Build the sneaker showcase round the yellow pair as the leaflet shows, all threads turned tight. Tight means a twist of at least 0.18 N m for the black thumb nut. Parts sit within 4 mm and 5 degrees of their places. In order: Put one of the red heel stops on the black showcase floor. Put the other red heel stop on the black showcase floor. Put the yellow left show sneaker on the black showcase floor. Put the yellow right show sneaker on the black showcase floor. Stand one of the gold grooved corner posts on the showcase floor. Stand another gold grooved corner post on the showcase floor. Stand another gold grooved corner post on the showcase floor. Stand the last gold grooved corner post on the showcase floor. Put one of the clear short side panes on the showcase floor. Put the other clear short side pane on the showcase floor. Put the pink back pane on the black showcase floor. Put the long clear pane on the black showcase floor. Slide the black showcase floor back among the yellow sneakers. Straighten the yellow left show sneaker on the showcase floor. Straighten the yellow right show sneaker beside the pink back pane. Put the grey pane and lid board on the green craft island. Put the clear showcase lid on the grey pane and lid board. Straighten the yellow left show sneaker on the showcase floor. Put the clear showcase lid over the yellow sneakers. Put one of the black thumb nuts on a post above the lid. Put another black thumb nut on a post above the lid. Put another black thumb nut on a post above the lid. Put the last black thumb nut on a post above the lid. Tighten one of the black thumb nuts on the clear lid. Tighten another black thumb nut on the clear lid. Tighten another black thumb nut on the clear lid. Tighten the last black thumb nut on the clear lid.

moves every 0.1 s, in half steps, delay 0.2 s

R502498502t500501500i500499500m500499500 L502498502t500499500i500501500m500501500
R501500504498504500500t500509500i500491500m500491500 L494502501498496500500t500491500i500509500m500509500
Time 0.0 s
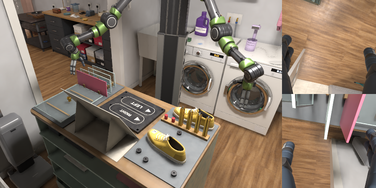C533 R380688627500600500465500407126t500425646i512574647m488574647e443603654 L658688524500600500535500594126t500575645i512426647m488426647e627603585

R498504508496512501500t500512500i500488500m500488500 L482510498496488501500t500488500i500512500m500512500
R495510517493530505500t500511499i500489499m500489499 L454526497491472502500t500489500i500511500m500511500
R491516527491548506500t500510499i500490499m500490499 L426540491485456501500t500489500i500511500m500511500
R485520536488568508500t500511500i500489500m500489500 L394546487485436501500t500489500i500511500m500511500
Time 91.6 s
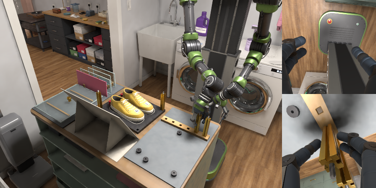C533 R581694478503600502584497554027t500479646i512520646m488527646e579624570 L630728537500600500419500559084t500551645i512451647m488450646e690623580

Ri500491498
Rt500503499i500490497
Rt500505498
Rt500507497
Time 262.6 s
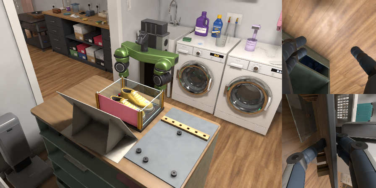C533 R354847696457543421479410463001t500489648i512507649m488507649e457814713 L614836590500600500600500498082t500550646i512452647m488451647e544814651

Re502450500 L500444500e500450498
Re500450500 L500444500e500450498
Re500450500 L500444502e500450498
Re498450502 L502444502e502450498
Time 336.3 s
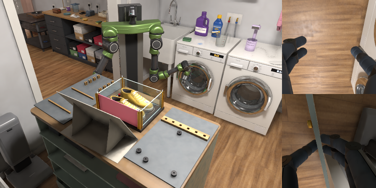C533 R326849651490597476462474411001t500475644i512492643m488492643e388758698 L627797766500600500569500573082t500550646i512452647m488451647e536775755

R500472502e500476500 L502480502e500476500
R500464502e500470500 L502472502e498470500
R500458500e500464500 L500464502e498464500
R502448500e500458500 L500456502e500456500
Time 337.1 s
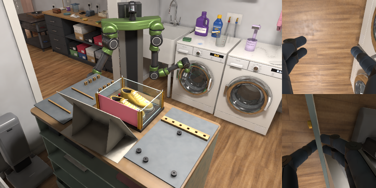C533 R326839651490597476462474411001t500474644i512492643m488492643e388749698 L627787766500600500569500573082t500550646i512452647m488451647e536766755

R500438502e502450502 L502446502e502448500
R502442502e500450500 L502450502e500450500
R502442500e500450500 L502450502e500450500
R502444500e500450500 L502450502e500450500
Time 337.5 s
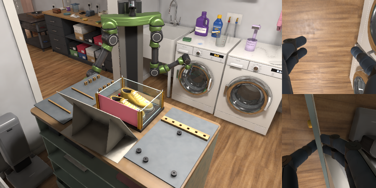C533 R326830651490597476462474411001t500474644i512492643m488492643e389740699 L627778766500600500569500573082t500550646i512452647m488451647e537757755

R500442500e500450500 L502450502e500450500
R500444502e500450500 L502452502e498450500
R502442502e500450500 L502452500e500450500
R502444502i500481485m500484489e500450500 L500452500e498450500
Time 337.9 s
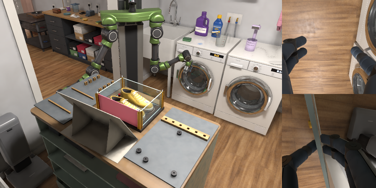C533 R326820651490597476462474411001t500474644i512492643m488492643e389731699 L627768766500600500569500573082t500550646i512452647m488451647e537748755

R502446502e500450500 L500452502e498450500
R502444502e500450500 L502450502e500450500
R500442502e500450500 L502450502e500450500
R500442502e500450500 L502452502e500450500
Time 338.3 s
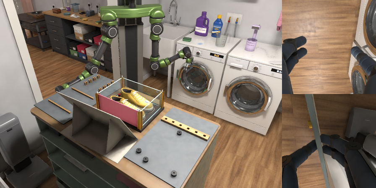C533 R326810651490597476462474411001t500474644i512492643m488492643e389722699 L627758766500600500569500573082t500550646i512452647m488451647e536739755

R502444502e500450500 L502454502e498450500
R502442500e500450500 L502450502e500450500
R502442500e500450500 L502450502e500450500
R502444502e500450500 L502450502e500450500
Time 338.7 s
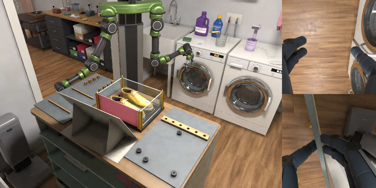C533 R326803651490597476462474411001t500474644i512492643m488492643e389713699 L627750766500600500569500573082t500550646i512452647m488451647e536730755

R502444502e500448500 L502452502e500450500
R502442502e500448500 L502450502e500448500
R500440502e500448500 L502448502e500448500
R500440502e500448500 L502450502e500448500
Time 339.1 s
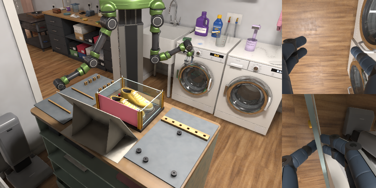C533 R326792651490597476462474411001t500474644i512492643m488492643e389704699 L627740766500600500569500573082t500550646i512452647m488451647e537721755

R500440502e500450500 L502450502e500448500
R502444502e500450500 L502452502e500450500
R502444502e500450500 L502450502e500450500
R502444502e500450500 L502450502e500450500
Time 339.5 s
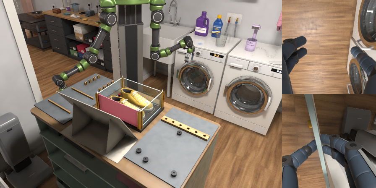C533 R326783651490597476462474411001t500474644i512492643m488492643e389695699 L627731766500600500569500573082t500550646i512452647m488451647e537711755

R502442502i500480484m500484488e500450500 L502450502e500450500
R502442502e500450500 L502452502e500450500
R502442502e500450500 L502450502e500450500
R502444500e500448500 L502452502e500450500
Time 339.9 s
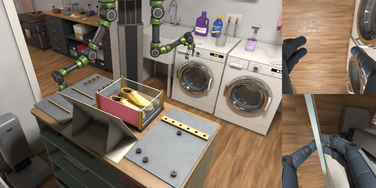C533 R326775651490597476462474411001t500474644i512492643m488492643e389686699 L627723766500600500569500573082t500550646i512452647m488451647e537702755

R502442500e500450500 L502450502e500450500
R502444502e500450500 L504452503e500450500
R502442502e500450500 L504450503e500450500
R502442502e500450500 L504450503e500450500
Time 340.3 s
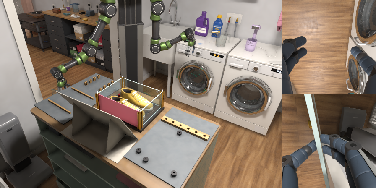C533 R326765651490597476462474411001t500474644i512492643m488492643e389677699 L627713766500600500569500573082t500550646i512452647m488451647e536693755

R502442502e500450500 L502452502e500450500
R502448502e498448500 L502456502e498450500
R502454502e495446497 L502462502e494450501
R502462502e495452497 L502468502e494456501
